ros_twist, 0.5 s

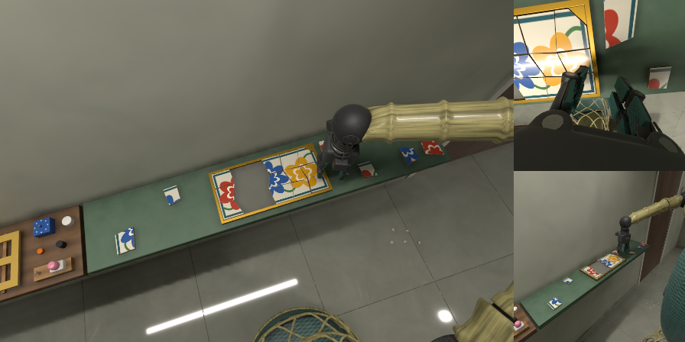R 580 -269 64, 0 1 -100, -48 -88 -1, 48. Base. Camera 320 42 856, 39 -13 -91, -39 -92 -4

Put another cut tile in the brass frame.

twist: {linear: {x: -0.048, y: -0.205, z: -0.013}, angular: {x: 0.01, y: 0.01, z: 0.76}}
gripper: {position: 0.048}
cmd_vel: {linear: {x: 0.000, y: 0.000}, angular: {z: 0.000}}
